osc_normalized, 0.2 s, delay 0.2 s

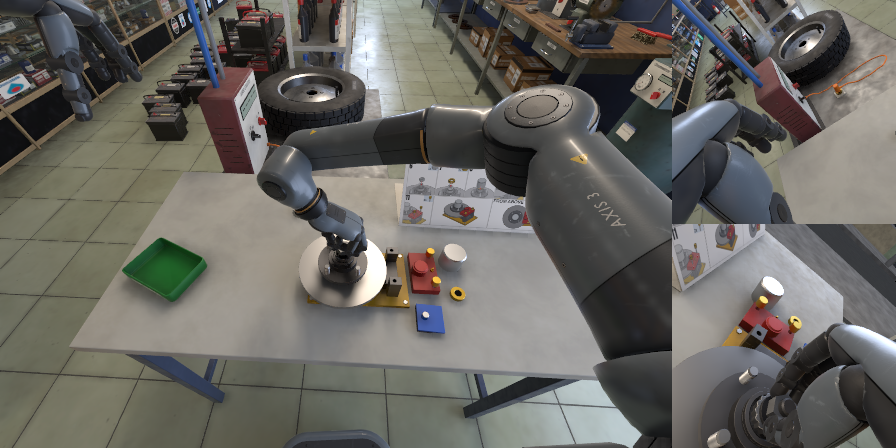R 493 -31 988, -1 2 -100, -18 -98 -2, 15, tips 17 31 123, 25 63 124, 6 64 125, -13 42 57. L 528 297 1316, 0 0 -100, -100 0 0, 96, tips 17 13 122, 29 -106 123, 6 -107 125, -18 -107 121. Head -2 49. Camera 127 -2 1481, 66 -3 -75, -4 -100 0

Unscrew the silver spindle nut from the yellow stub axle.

[-0.009, -0.002, 0.000, 0.011, -0.011, 0.619, 0.98, 0.000, 0.000, 0.000, 0.000, 0.000, 0.000, 0.000, 0.000, 0.000, 0.000, 0.000, 0.000, 0.000, -0.001, 0.000, 0.000, 0.000, 0.000, -1.00, 0.000, 0.000, 0.000, 0.000, 0.000, 0.000, 0.000, 0.000, 0.000, 0.000, 0.000, 0.000, 0.000, 0.000]
